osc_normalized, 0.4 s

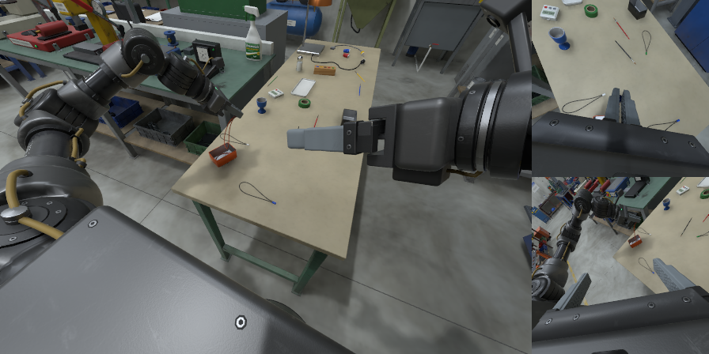R 333 53 401, 28 81 -52, 83 -47 -29, 110. L 586 380 189, 56 -39 -73, -57 -82 0, 6. Camera 118 36 558, 56 29 -77, 46 -89 0

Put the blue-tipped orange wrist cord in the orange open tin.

[0.000, 0.000, 0.000, 0.000, 0.000, 0.000, -1.00, -0.013, 0.104, 0.010, 0.010, 0.006, 0.042, 1.00]
